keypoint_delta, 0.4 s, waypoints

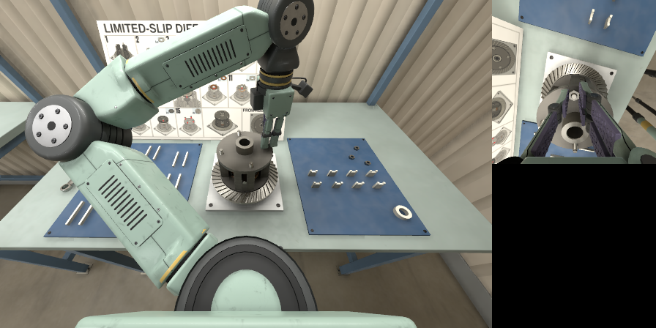R 58 294 335, 0 100 0, 24 0 -97, 16. Base. Head 0 50. Camera 458, 0 77 64, 100 0 0

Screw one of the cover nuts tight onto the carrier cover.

R499500500526500487470500512 B500500500
